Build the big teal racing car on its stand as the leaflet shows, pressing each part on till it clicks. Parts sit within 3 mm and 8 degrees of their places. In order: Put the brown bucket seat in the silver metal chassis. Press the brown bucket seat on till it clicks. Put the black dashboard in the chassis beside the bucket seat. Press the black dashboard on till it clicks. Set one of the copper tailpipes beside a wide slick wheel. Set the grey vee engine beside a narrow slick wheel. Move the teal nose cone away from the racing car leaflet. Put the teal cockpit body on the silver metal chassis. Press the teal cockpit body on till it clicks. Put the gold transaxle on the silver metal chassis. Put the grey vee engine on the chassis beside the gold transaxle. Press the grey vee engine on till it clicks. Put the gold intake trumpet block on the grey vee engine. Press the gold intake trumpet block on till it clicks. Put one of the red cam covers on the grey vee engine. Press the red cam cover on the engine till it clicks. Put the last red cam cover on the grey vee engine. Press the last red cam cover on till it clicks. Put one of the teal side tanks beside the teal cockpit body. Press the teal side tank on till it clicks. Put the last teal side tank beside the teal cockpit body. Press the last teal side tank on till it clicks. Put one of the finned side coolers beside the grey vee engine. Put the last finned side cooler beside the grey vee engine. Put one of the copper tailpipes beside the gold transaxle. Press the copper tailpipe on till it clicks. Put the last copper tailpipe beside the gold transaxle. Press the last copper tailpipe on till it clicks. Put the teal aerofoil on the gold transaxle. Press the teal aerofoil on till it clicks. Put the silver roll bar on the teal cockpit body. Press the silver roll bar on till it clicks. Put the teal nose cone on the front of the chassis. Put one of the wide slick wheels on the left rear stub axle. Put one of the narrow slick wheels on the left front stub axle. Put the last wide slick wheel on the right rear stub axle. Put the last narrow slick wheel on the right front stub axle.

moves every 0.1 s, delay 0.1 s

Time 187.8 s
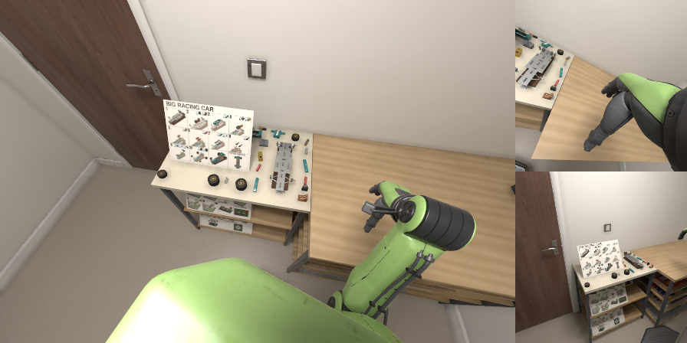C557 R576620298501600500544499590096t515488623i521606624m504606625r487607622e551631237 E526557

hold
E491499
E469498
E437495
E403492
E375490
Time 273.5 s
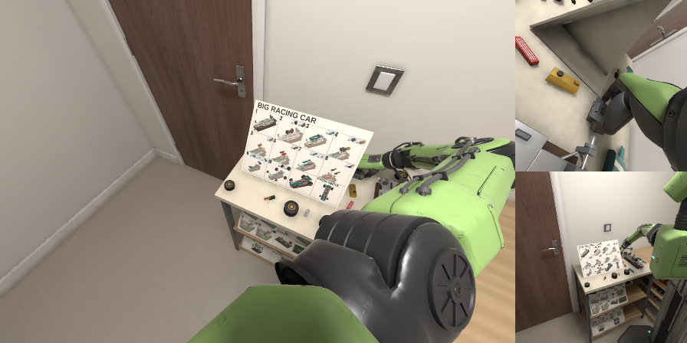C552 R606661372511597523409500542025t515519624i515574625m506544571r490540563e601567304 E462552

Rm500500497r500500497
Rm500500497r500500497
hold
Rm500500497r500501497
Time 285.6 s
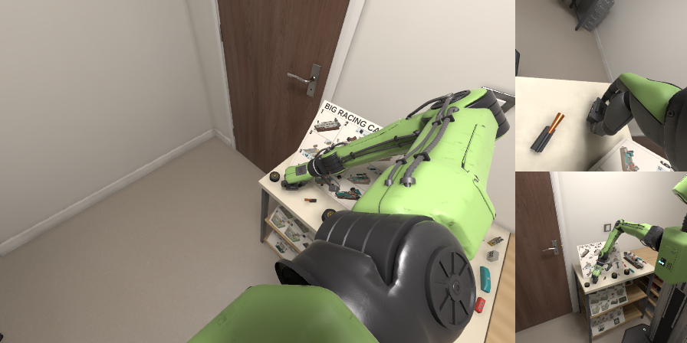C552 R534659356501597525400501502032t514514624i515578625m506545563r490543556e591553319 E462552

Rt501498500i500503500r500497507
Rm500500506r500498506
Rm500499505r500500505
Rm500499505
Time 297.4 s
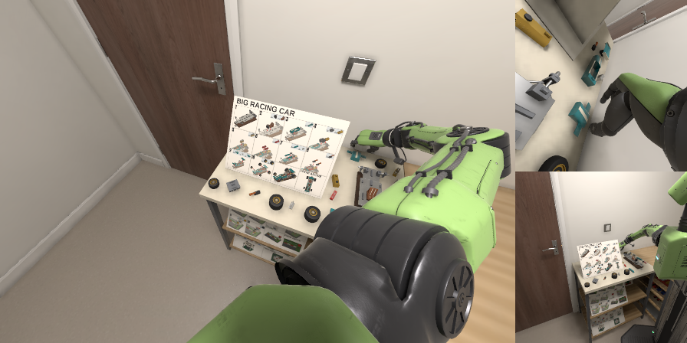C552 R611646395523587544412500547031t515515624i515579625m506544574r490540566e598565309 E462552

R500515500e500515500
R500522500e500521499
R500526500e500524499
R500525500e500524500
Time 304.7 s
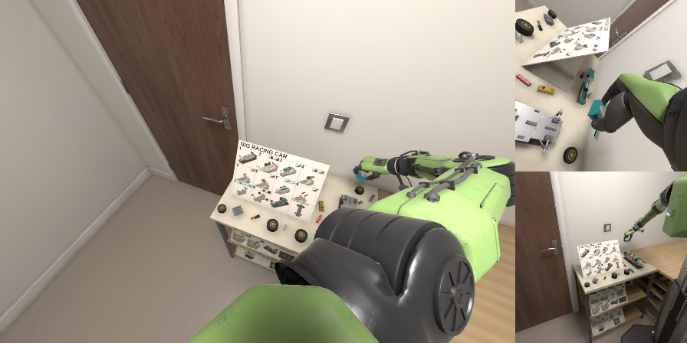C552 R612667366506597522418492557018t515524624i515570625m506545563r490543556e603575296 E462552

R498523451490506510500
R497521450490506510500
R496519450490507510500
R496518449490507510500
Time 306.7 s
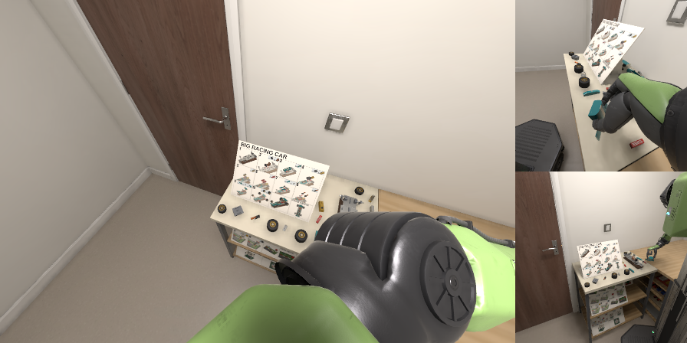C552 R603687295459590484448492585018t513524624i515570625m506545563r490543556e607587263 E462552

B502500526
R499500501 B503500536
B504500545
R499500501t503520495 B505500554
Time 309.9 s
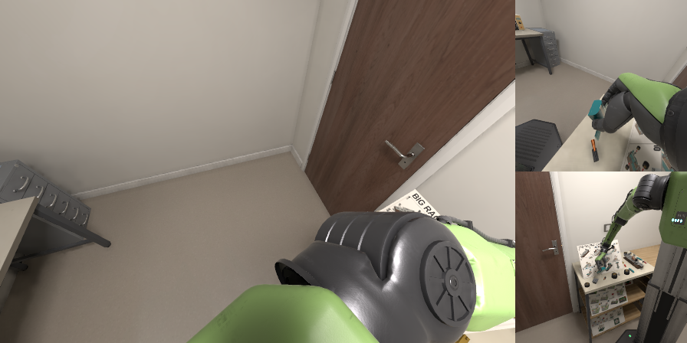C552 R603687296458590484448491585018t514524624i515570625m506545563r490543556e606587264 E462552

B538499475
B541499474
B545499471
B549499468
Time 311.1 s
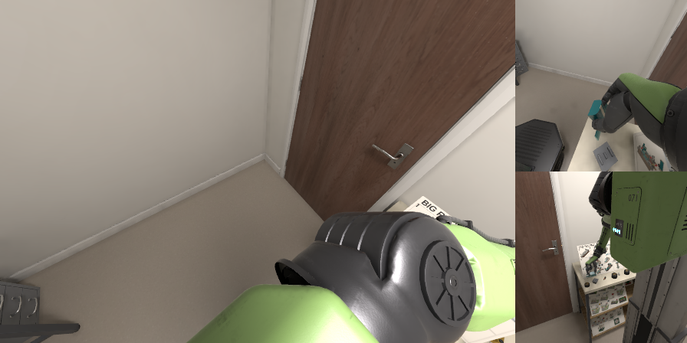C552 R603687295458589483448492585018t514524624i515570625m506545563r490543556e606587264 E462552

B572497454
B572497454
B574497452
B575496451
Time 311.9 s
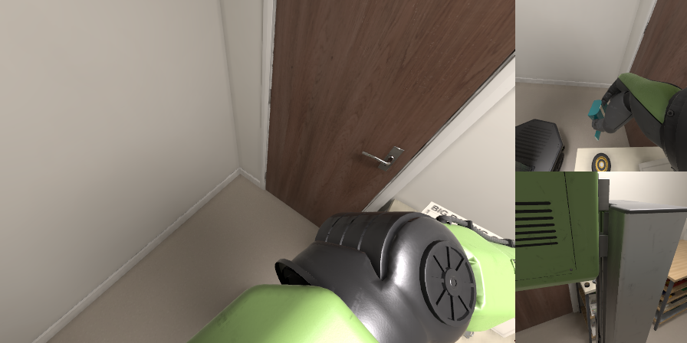C552 R603687296458589484448491585018t514524624i515570625m506545563r490543556e605587265 E462552

B580496449
B580496449
B580496448
B579496448
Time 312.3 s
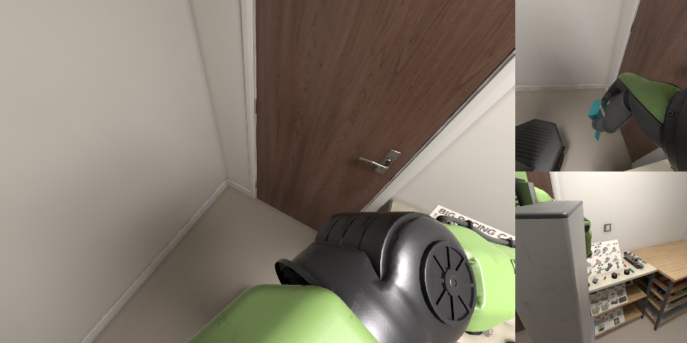C552 R603687295458589484448492585018t514524624i515570625m506545563r490543556e606587264 E462552

B579496449
B579496449
B578496449
B577496450
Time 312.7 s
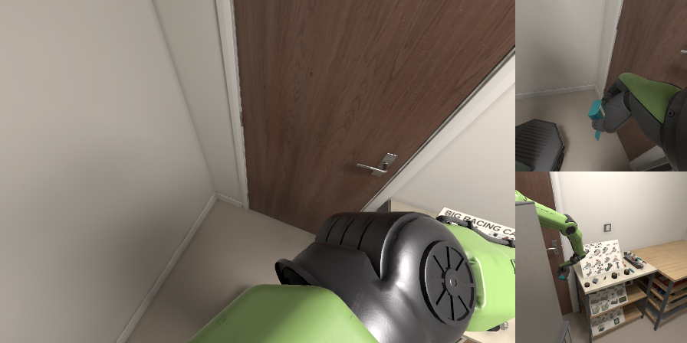C552 R603687295458589484448492585018t514524624i515570625m506545563r490543556e606587264 E462552

B576496452
B576496452
B574496452
B572496454
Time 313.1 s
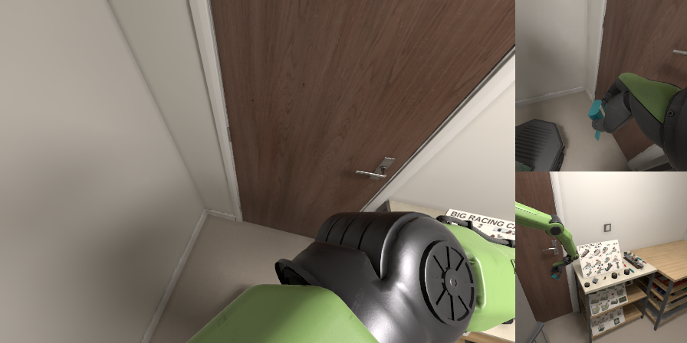C552 R603687295458589484448492585018t514524624i515570625m506545563r490543556e606587264 E462552

B570496456
B568497458
B566497459
B564497460
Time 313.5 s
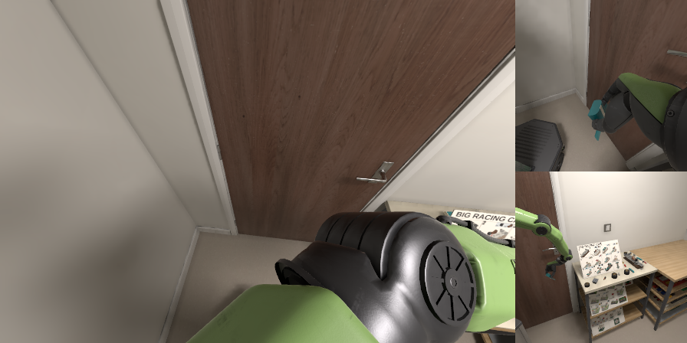C552 R603687295458589484448492585018t514524624i515570625m506545563r490543556e606587264 E462552

B561497461
B559497464
Rt501520495 B556498466
B554498468
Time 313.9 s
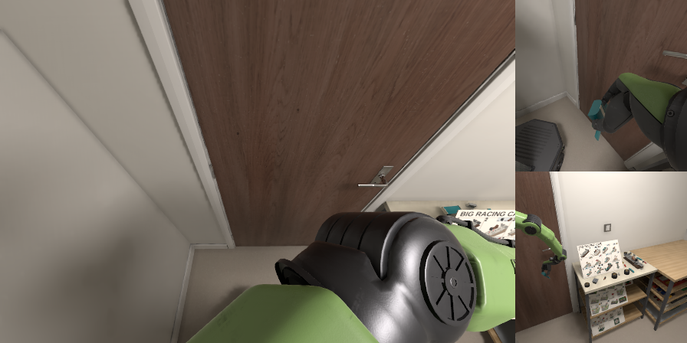C552 R603687295458589483448492585018t514524624i515570625m506545563r490543556e606587264 E462552

R500500501 B550498470
B547499472
B544499475
B541499476
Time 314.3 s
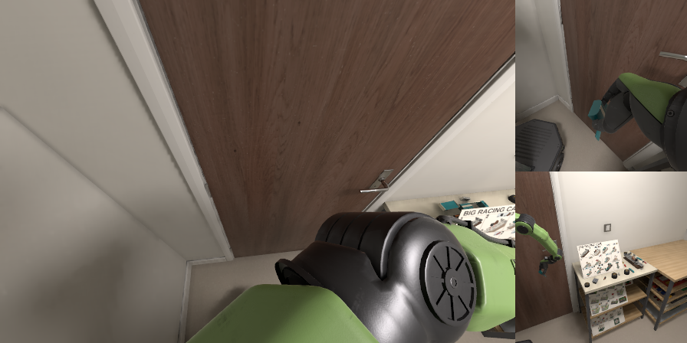C552 R603687295458589484448492585018t514524624i515570625m506545563r490543556e607587263 E462552

B538499477
B534499481
B530500483
R500499500 B527500485
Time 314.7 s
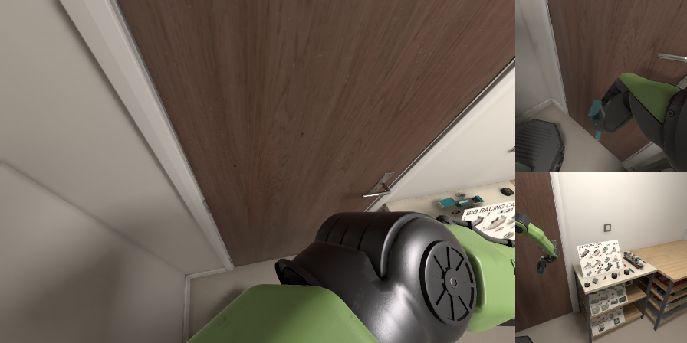C552 R603687295458589483448492585019t514524624i515570625m506545563r490543556e607587263 E462552

B523500487
B519500488
R500500499 B515500490
B512500491
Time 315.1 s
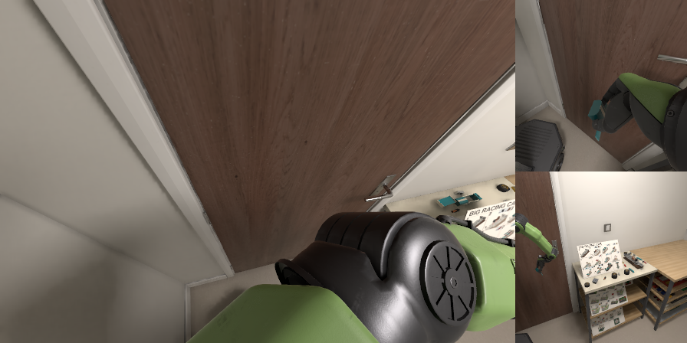C552 R603687295458589483448492585019t514524624i515570625m506545563r490543556e607587263 E462552

B508500494
B504500496
hold
hold
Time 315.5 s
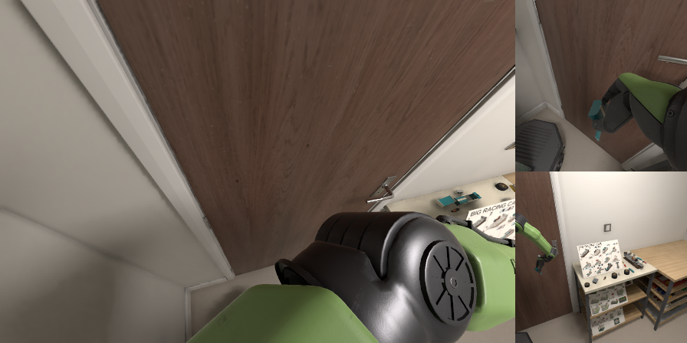C552 R603687295458589483448492585019t514524624i515570625m506545563r490543556e608587263 E462552

hold
hold
hold
R500501500
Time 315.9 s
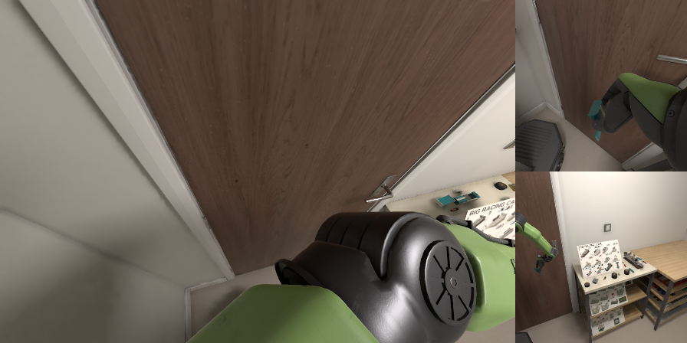C552 R603687296458589483448492585019t514524624i515570625m506545563r490543556e607587263 E462552

R501508500501501496500
R505516502502503492500
R513519506502504488500
R523518511501506485500
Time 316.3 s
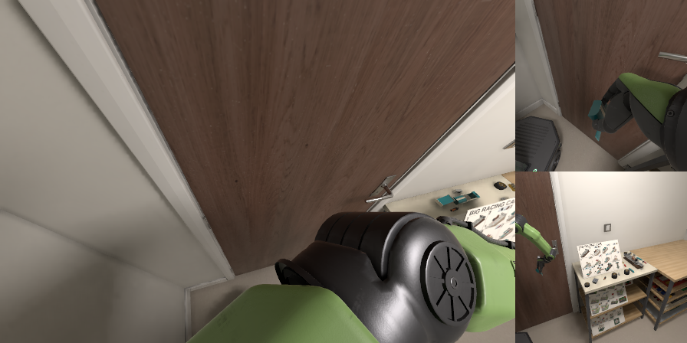C552 R605691296465592486450494586018t514524624i515570625m506545563r490543556e606589262 E462552

R534512517499506483500
R541504522498506483500
R544496526499506484500
R543491527499506486500
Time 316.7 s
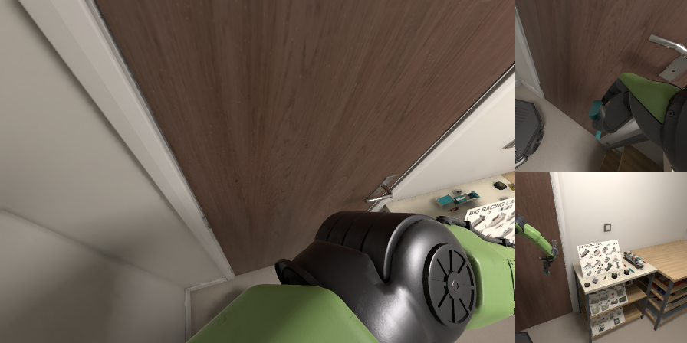C552 R620695304486598487457506590019t514524624i515570625m506545563r490543556e606588267 E462552

R542487527500507486500
R542484526500507487500t503521495i503481495
R540482527501506487500
R539480527501506487500
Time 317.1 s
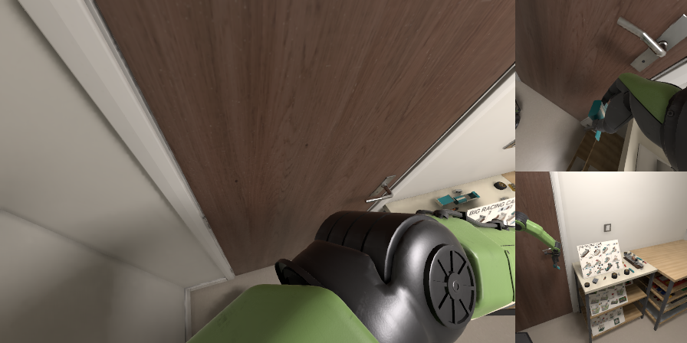C552 R638689315503599487468513594018t514524624i515570625m506545563r490543556e607585274 E462552

R537478528502506488500
R536476528503506488500
R534474528503507489500
R533472528503507489500
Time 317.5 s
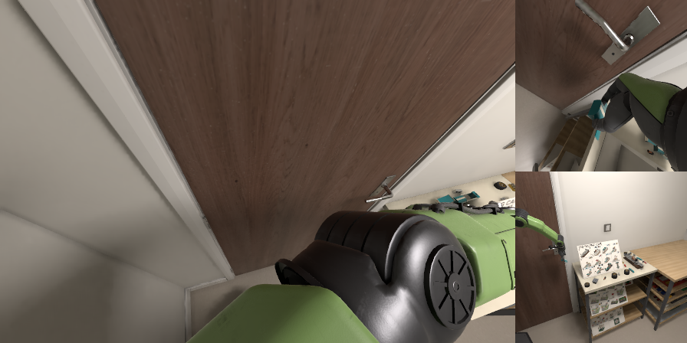C552 R654680327519598489479515597018t515524624i515570625m506545563r490543556e607581281 E462552

R532470528504506489500
R530469528505506489500
R529467528505506489500
R527465528505506490500
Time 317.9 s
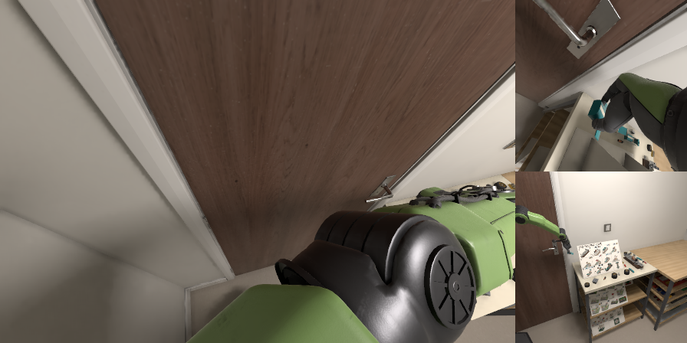C552 R667667338533594492490512599018t515524624i515570625m506545563r490543556e606577287 E462552

R525464527506506490500
R523464526506506490500
R519468523505505492500
R515472519505504493500
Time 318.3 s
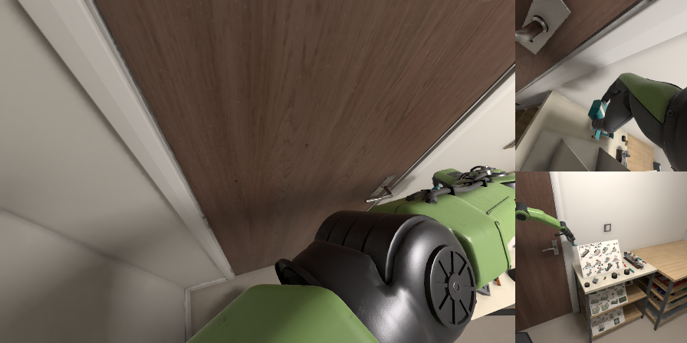C552 R678652350545589496500505600018t515524624i515570625m506545563r490543556e605574293 E462552

R512479514504503495500
R508484509503502496500
R504491505
hold
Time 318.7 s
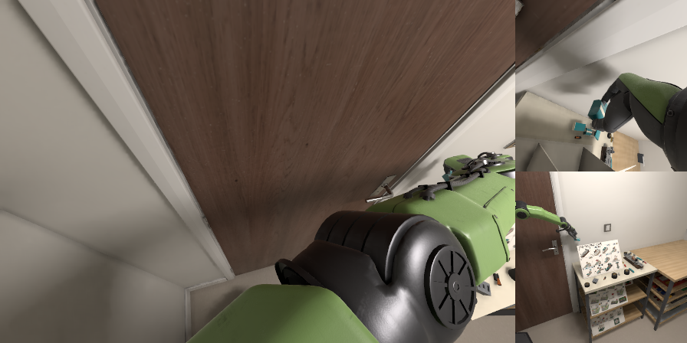C552 R683644355550586498504500600018t515524624i515570625m506545563r490543556e604572295 E462552

hold
hold
hold
R500502500e500503500
R500506500e500507500
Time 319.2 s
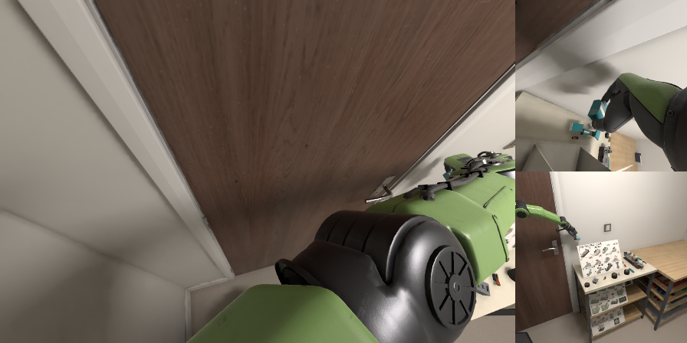C552 R683644355550586499504499600018t515524624i515570625m506545563r490543556e604572295 E462552

R500510500e500511500
R500514500e500515500
R500519500e500519500
R500523500e500523500
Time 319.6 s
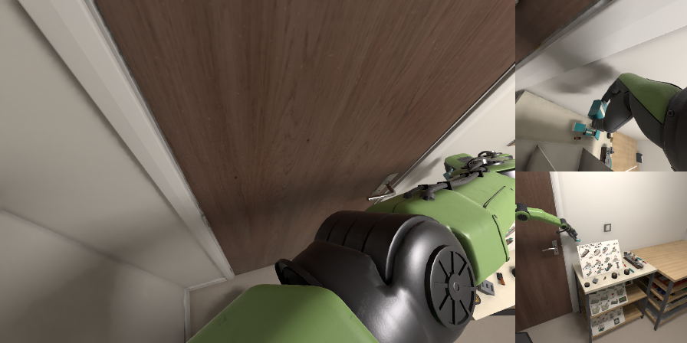C552 R683644355550586498504500600018t515524624i515570625m506545563r490543556e604572295 E462552

R500526500e500525499
R500529500e500527499
R500527500e500526499
R501525500e500524499
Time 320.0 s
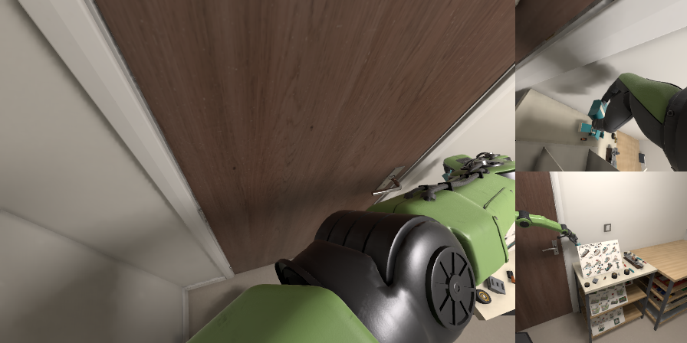C552 R682645355551586499504499600018t515524624i515570625m506545563r490543556e604573295 E462552

R501523500e500523500
R501524500e500524500
R501524501e500524500
R501524501e500524500
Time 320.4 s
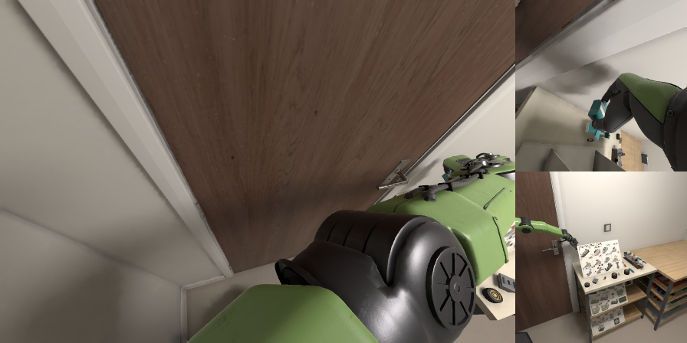C552 R683645355551586499504499600018t515524624i515570625m506545563r490543556e604573295 E462552

R501524501e500523500
R501524501e500523500
R501523501e500523500
R501523501e500523500
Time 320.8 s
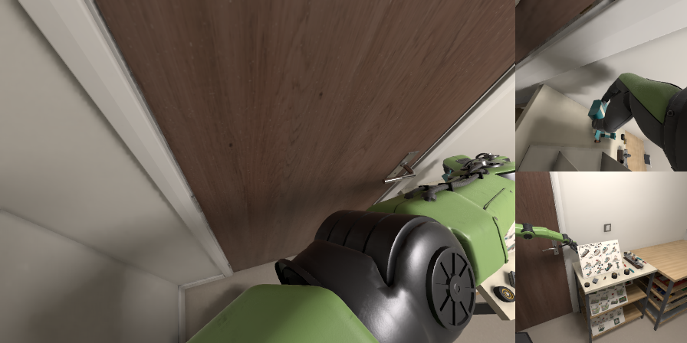C552 R683645355551586499504499600018t515524624i515570625m506545563r490543556e604573295 E462552

R501523500e500523500
R501524500e500523500
R501523500e500523500
R501524501e500524500
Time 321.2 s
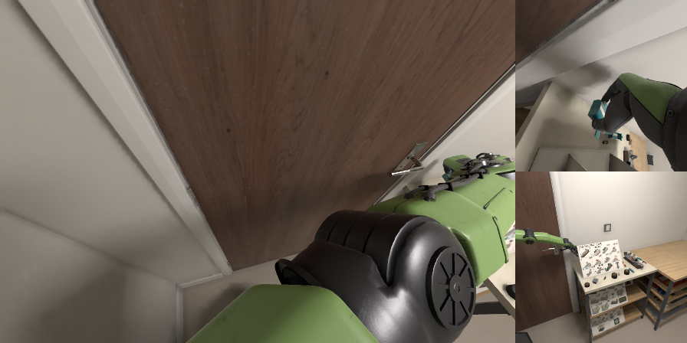C552 R683645355551586499504499600018t515524624i515570625m506545563r490543556e604573295 E462552

R501523501e500523500
R500525501e500524500
R501524501e500524500
R501524500e500524500
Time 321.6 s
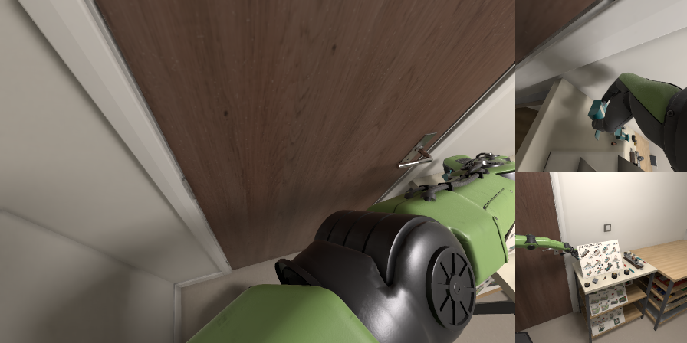C552 R683645355551586499504499600018t515524624i515570625m506545563r490543556e604573295 E462552

R501523500e500523500
R501523500e500523500
R501521501e500522501
R501518501e500521501
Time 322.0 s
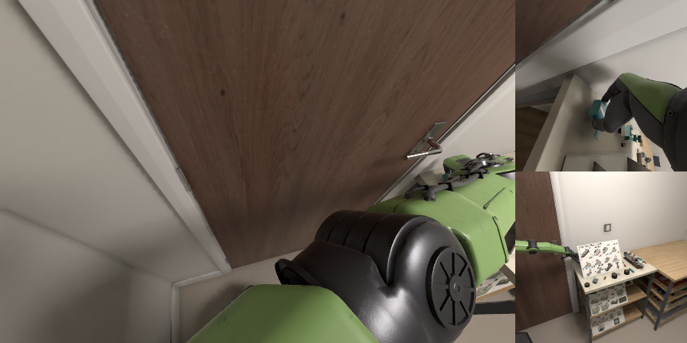C552 R683645355551586499504499600018t515524624i515570625m506545563r490543556e604573295 E462552

R500514501e500516501
R500509500e500510500
hold
R499501499
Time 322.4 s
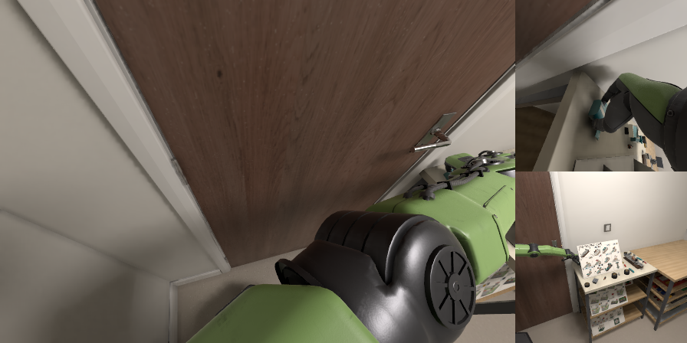C552 R683643355550586498504500600018t515524624i515570625m506545563r490543556e604572296 E462552

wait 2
Rt501518495i502482495
Rt500508498i501492498
Rt500499500i500501500
Rt500498500i500502500
Rt500497500i500503500
Rt500496500i500503500
Rt501493500i501506500m500499504r500499503
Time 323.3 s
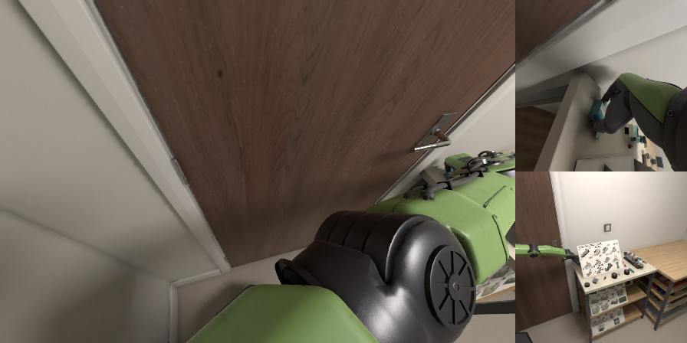C552 R683643355550586498504500600023t514521624i515574625m506545563r490543556e604572295 E462552

R500500500i500505500m500499507r500498506
Rt501495500m500498507r500497507
Rt501497500m500500506r500498506
Ri500499500m500500504r500499504
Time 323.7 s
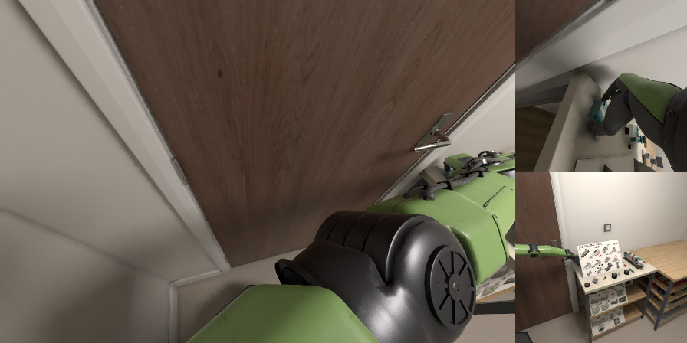C552 R683643355550586498504500600030t514515624i515578625m506543571r490540563e604572295 E462552

Rt502499500m500501503
hold
Rr500500501
Rt502500500
Rt502498500i500502500
Rt502494500i500506500
Rt502493500
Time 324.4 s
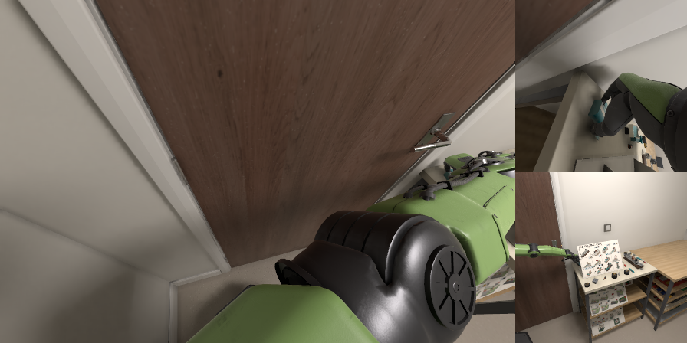C552 R683643355551586498504500600033t515513624i515579625m506544574r490540566e604572296 E462552

Rt501493500
hold
hold
hold
Rt501500501
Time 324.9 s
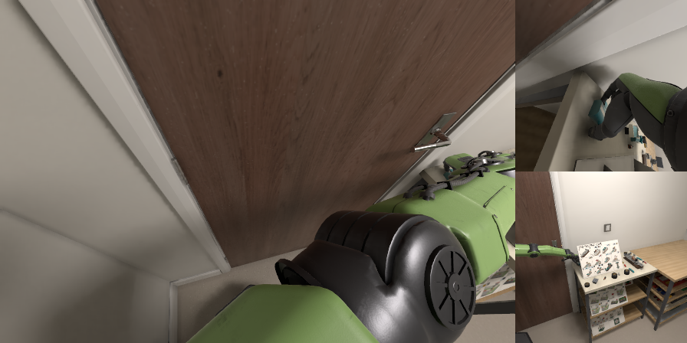C552 R683643355550586498504500600041t515508624i515583625m506544574r490540566e605572296 E462552

hold
R501499499t501501500
R501495499t501502500e500495499
R500487500t500502500e500487500
R499478500t499502500e500479500
R498472500e500475501
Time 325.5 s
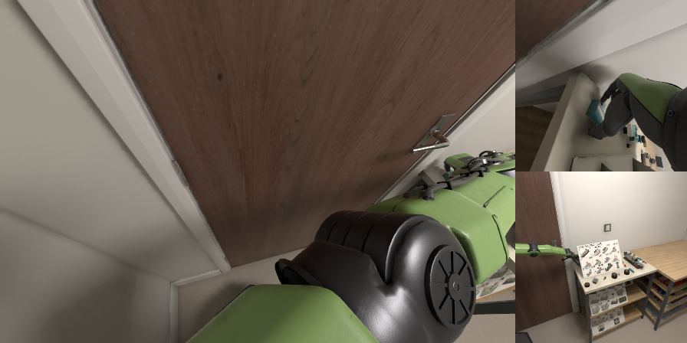C552 R683643355550586498504500600039t516509625i515583625m506544574r490540566e604571295 E462552

R499471500e500474501
R499474500e500475501
R499476499e500476500
R499479499e500478499
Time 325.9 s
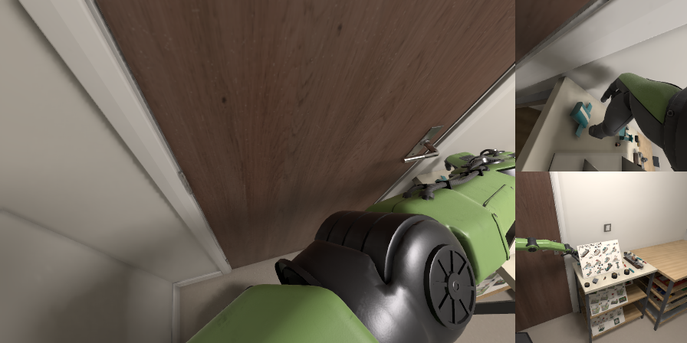C552 R683642356550587498504500600038t515510625i515583625m506544574r490540566e604570296 E462552

R499485499e500483499
Re500492498
hold
hold
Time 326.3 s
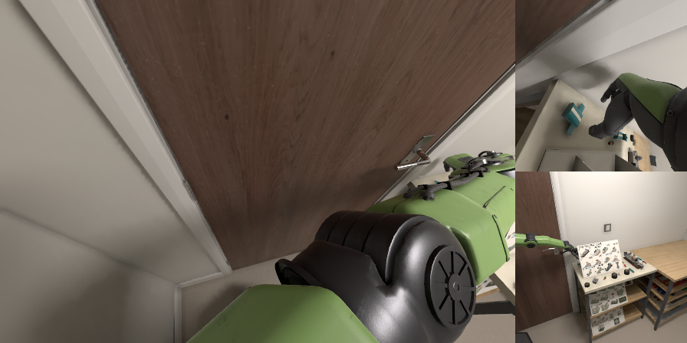C552 R683644355550586498504500600038t515510625i515583625m506544574r490540566e605572296 E462552

hold
hold
R503497496498499498500t500504500i500495500
R506497492496499496500
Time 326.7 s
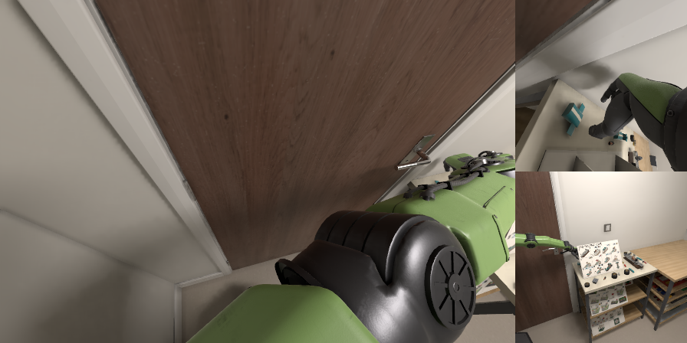C552 R683643355551586498504500600038t515510625i515583625m506544574r490540566e605572295 E462552

R507497491495499496500i500495500
R505497492496499496500t500504500i500496500
R503498495
R501500498499500499500t500504500i501495500
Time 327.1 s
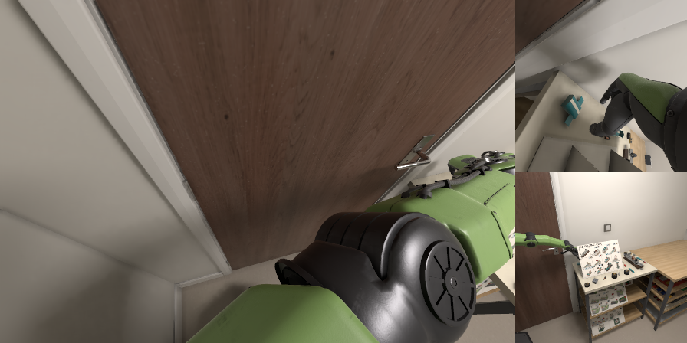C552 R686643352556583494502506600030t515515625i515577625m506544574r490540566e605571295 E462552

Rt500502500i500499500
Rt500501500i500501500
hold
hold
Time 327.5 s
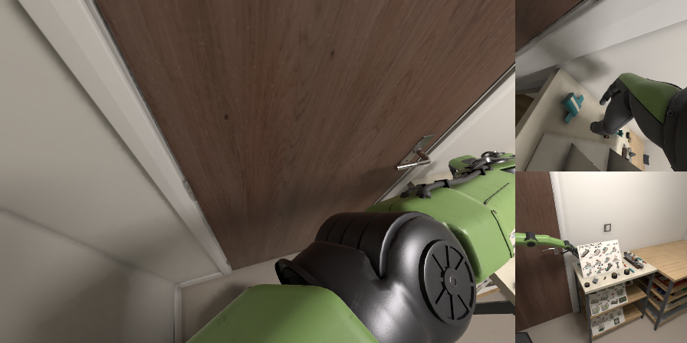C552 R686642352556583494502506600027t515518625i515576625m506544574r490540566e605570295 E462552

R500499499
R500499499
R500499499
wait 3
R499498500
